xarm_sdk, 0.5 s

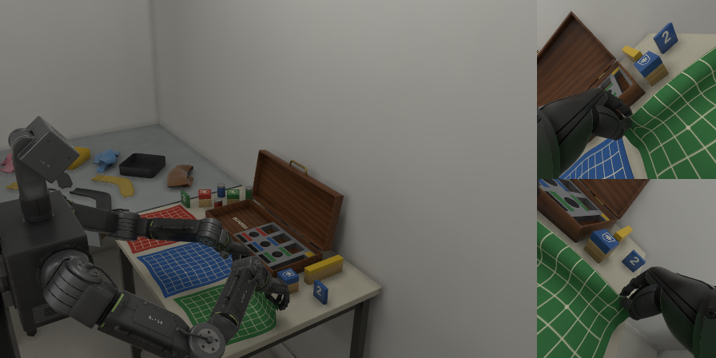R 629 -162 62, 5 0 -100, 100 0 5, 0, tips 14 43 100, 19 50 106, 2 46 104, -10 42 102, -23 44 92. L 631 46 63, 5 0 -100, -100 0 -5, 0, tips 13 -44 100, 20 -50 105, 3 -45 104, -10 -42 102, -23 -43 92. Base. Camera -66 -1170 1048, 50 76 -42, 84 -54 2
right.set_servo_cartesian([628.7, -161.7, 62.3, 177.0, 0.1, 90.1])
right.set_gripper_position(0)
right.move_thumb(14.0, 42.9, 99.8)
right.move_index(19.1, 50.1, 105.7)
right.move_middle(1.8, 46.3, 104.3)
right.move_ring(-10.3, 42.4, 102.5)
right.move_little(-23.4, 43.9, 92.0)
left.set_servo_cartesian([630.9, 46.4, 63.0, -176.9, -0.1, -90.0])
left.set_gripper_position(0)
left.move_thumb(13.2, -44.5, 99.5)
left.move_index(20.1, -50.2, 105.3)
left.move_middle(2.8, -44.9, 103.7)
left.move_ring(-10.3, -42.3, 102.4)
left.move_little(-23.2, -43.1, 92.0)
base.move(0.0, 0.0, 0.0)

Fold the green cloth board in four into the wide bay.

right.set_servo_cartesian([593.7, -162.4, 92.2, 172.8, 0.1, 90.2])
right.move_thumb(19.0, 70.3, 79.8)
right.move_index(16.2, 24.4, 92.7)
right.move_middle(4.2, 35.1, 99.0)
right.move_ring(-10.3, 41.4, 102.4)
right.move_little(-23.3, 43.2, 91.9)
left.set_servo_cartesian([594.9, 45.9, 92.7, -172.7, -0.1, -90.0])
left.move_thumb(18.2, -70.1, 80.3)
left.move_index(16.2, -26.6, 93.9)
left.move_middle(4.1, -34.9, 98.6)
left.move_ring(-10.3, -42.2, 102.4)
left.move_little(-23.1, -43.1, 92.0)
